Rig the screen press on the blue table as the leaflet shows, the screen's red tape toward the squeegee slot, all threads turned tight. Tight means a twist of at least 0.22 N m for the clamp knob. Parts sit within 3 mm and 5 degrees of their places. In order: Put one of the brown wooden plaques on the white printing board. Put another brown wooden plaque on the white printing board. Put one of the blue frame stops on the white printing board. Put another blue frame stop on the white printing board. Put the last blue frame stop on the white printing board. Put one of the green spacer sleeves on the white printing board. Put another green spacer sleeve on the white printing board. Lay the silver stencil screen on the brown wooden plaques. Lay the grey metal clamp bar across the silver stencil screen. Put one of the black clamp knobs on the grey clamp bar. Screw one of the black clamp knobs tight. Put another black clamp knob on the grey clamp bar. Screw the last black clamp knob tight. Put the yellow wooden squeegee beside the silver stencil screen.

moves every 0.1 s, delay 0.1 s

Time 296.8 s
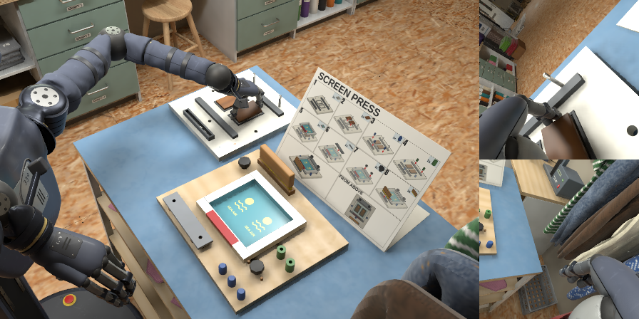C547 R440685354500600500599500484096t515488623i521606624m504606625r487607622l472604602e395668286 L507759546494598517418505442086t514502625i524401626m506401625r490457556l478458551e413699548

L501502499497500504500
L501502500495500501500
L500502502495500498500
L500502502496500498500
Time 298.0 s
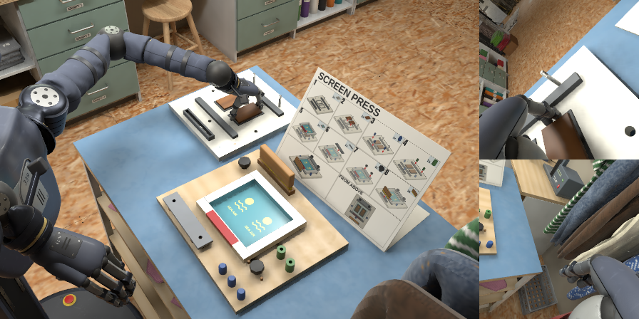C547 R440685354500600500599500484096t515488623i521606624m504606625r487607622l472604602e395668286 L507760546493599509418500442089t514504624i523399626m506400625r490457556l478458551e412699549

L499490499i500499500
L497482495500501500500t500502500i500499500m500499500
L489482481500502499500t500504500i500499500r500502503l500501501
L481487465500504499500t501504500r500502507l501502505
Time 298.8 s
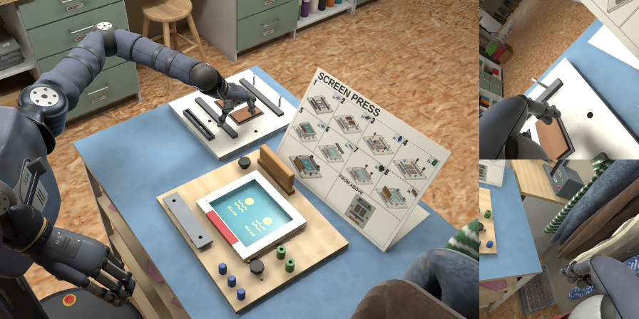C547 R440685354500600500599500484096t515488623i521606624m504606625r487607622l472604602e395668286 L497751524496599509414501450096t515509624i523397625m506397625r490459562l478461556e409697550

L489496445498507500500r500500502
L490497445499507500500r500500502e521504494
L491498445499508500500r500500502l500500501
L492498445498508500500
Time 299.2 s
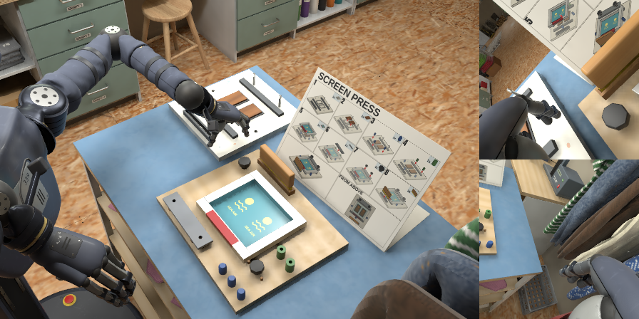C547 R440685354500600500599500484096t515488623i521606624m504606625r487607622l472604602e395668286 L492750503497600508409501458096t515509624i523397625m506397625r490459564l479461559e415699548

L493499444498508500500
L494499444498508500500r500501501
L494499445498508500500
L495500445499508500500e537509474
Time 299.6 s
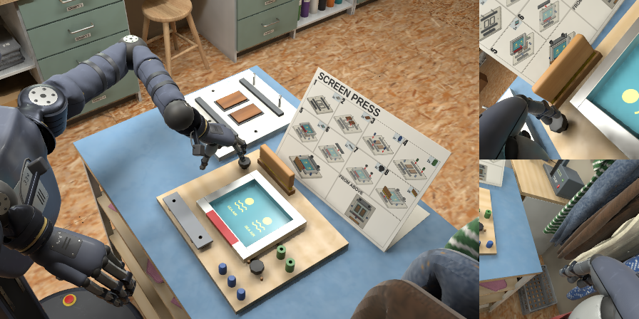C547 R440685354500600500599500484096t515488623i521606624m504606625r487607622l472604602e395668286 L489749479498600506405500469096t515509624i523397625m506397625r490459565l478461560e428703541

L496500444499508500500e539507468
L497500444499508500500e537507467
L498500445498508500500
L499500445498508500500
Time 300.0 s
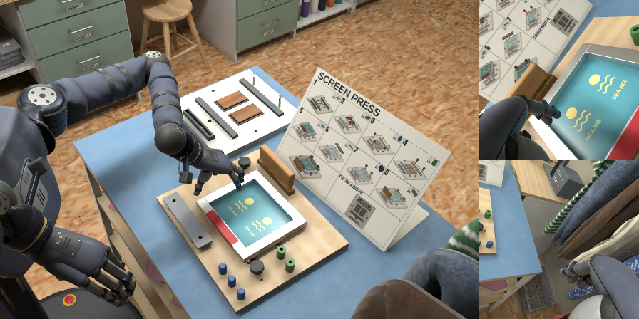C547 R440685354500600500599500484096t515488623i521606624m504606625r487607622l472604602e395668286 L487749452499600504402500482096t515509624i523397625m506397625r490460566l478461560e448708523

L500501444498507499500
L501502444499507499500e527506456
L503503445499507500500e524502454
L505503447498507500500
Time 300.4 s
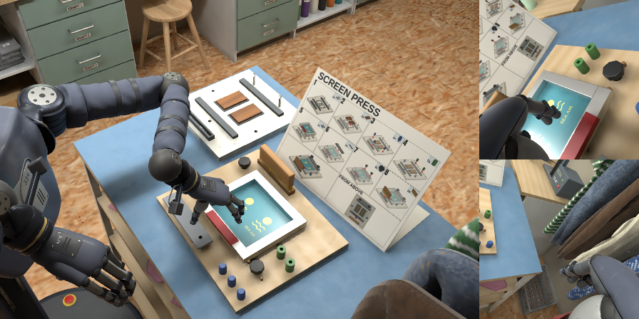C547 R440684354500600500599500484096t515488623i521606624m504606625r487607622l472604602e395668286 L486750430500600503400500492096t515509624i523397625m506397625r490460566l478461560e457710508

L507503453498506500500
L508503461499505500500
L507505474499504500500
L506506485499503499500
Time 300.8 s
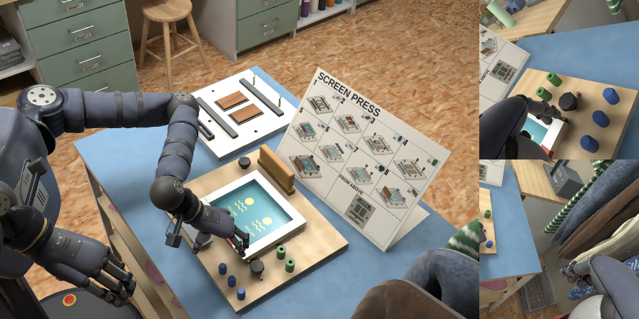C547 R440685354500600500599500484096t515488623i521606624m504606625r487607622l472604602e395668286 L489751410500600501400500501096t515509624i523397625m506397625r490460566l478461560e464712490

L503504494
hold
hold
hold
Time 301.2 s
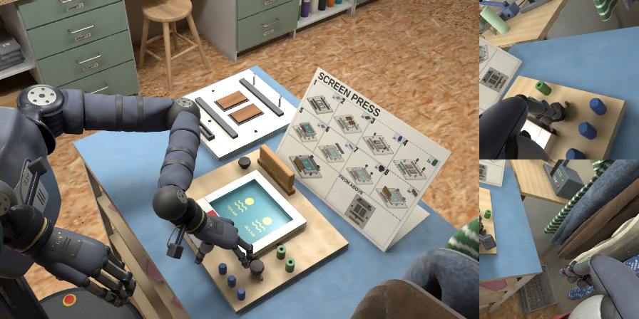C547 R440685354500600500599500484096t515488623i521606624m504606625r487607622l472604602e395668286 L490753405500600500400500503096t515509624i523397625m506397625r490460566l478461560e464713487

L500504501t500495500i500505500m500504500
L500508501t500487500i500513500m500512500
L500511501t500487500m500512500
L500512501499500500500t500488500i500511500m500512500
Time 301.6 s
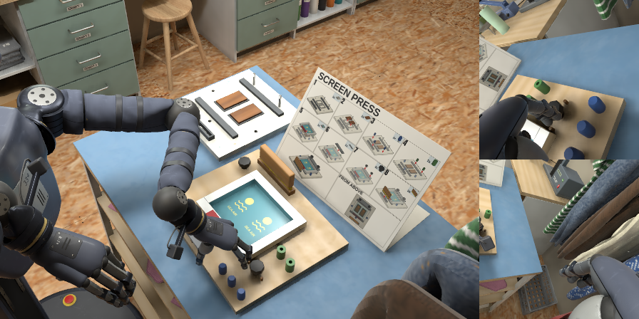C547 R440685354500600500599500484096t515488623i521606624m504606625r487607622l472604602e395668286 L490755406500600500400500504086t515503624i523404626m506402625r490460566l478461560e464714487

L500511501t500487500i500512500m500512500
L500510500t500486500i500512500m500512500e499502501
L500506500t500488500i500512500m500512500
Lt500490500i500512500m500512500
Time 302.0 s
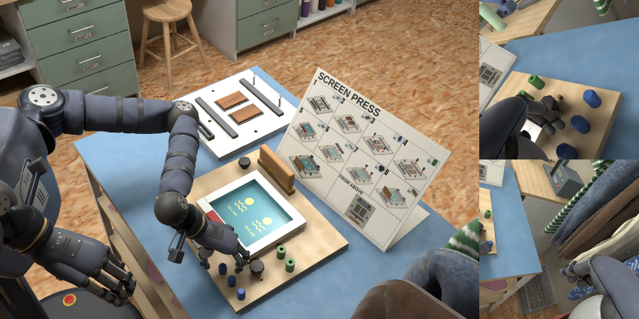C547 R440684354500600500599500484096t515488623i521606624m504606625r487607622l472604602e395668286 L490760406500600500400500504054t515487624i523419625m506418625r490460566l478461560e463716488

Lt500491500i500512500m500512500
Lt500491500i500512500m500512500
Lt500490500i500510500m500512500
Lt500491500i500505500m500505500
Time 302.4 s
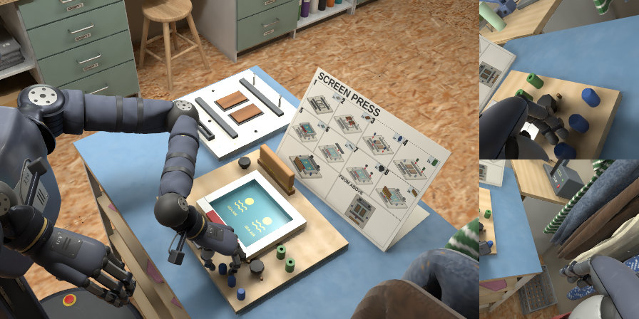C547 R440685354500600500599500484096t515488623i521606624m504606625r487607622l472604602e395668286 L490760406500600499400500504028t515475624i523434626m506432625r490460566l478461560e463716488

Lt500496500i500504500m500505500
Lt500501500i500501500m500501500
Lt501497499i500504499m500503499r500500499l501500499
Lt501491497i499505498m500504498r500500497l501500497
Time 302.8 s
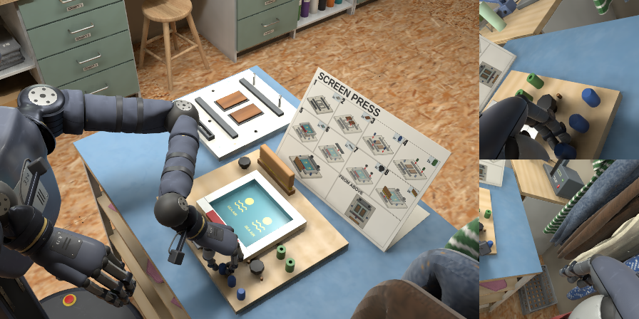C547 R440685354500600500599500484096t515488623i521606624m504606625r487607622l472604602e395668286 L490760406500600499400500504016t515470625i524439626m506439626r490460566l478461560e463716488

Lt501487496i499506498m500506497
Lr500500497
Lt501488497i499507498m500506498r500500497l501500497
hold
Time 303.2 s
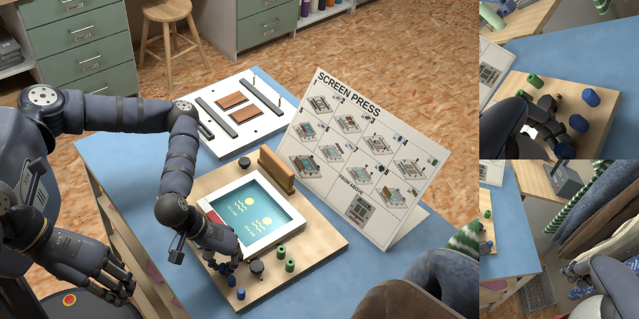C547 R440685354500600500599500484096t515488623i521606624m504606625r487607622l472604602e395668286 L490760406500600499400500503013t515468624i523440625m506440625r490460563l479461557e463716488

Lr500500497
Lr500499497l500500498
hold
Lt501490497i499505498m500505498r500499497l500499498
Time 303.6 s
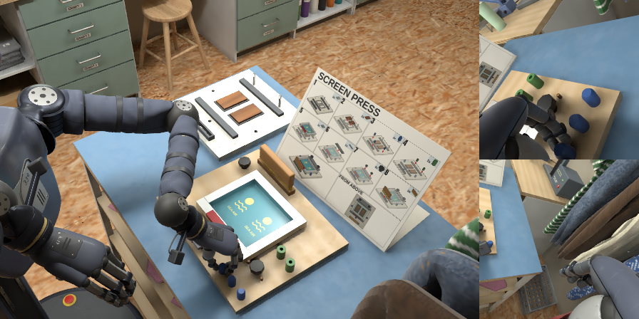C547 R440685354500600500599500484096t515488623i521606624m504606625r487607622l472604602e395668286 L490760406500600499400500504013t515468624i524441625m506440625r490460559l479461554e463716488

Lt501491497r500499498l500499498
hold
Lr500499499l500499499
Lt502489497r500499499
